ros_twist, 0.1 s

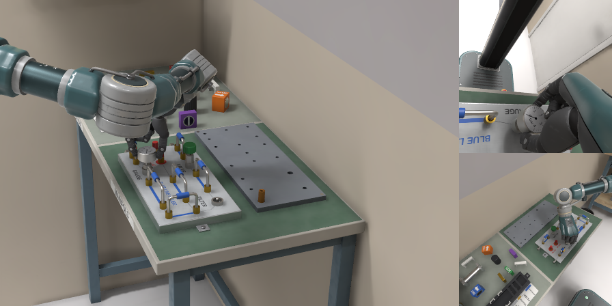R 440 -108 63, -1 -1 -100, -86 52 1, 23, tips 15 20 125, 15 74 126, 7 43 74, -10 40 66, -21 39 60. Base. Camera 8 -1581 840, 35 82 -45, 92 -38 2

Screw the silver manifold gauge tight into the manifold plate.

twist: {linear: {x: 0.000, y: 0.000, z: 0.000}, angular: {x: 0.02, y: -0.03, z: 0.02}}
gripper: {position: 0.007}
thumb: {thumb_x: 0.009, thumb_y: 0.090, thumb_z: -0.024}
index: {index_x: 0.013, index_y: -0.089, index_z: -0.028}
middle: {middle_x: 0.000, middle_y: 0.000, middle_z: -0.016}
ring: {ring_x: 0.000, ring_y: 0.001, ring_z: -0.024}
little: {little_x: 0.000, little_y: 0.005, little_z: -0.019}
cmd_vel: {linear: {x: 0.000, y: 0.000}, angular: {z: 0.00}}
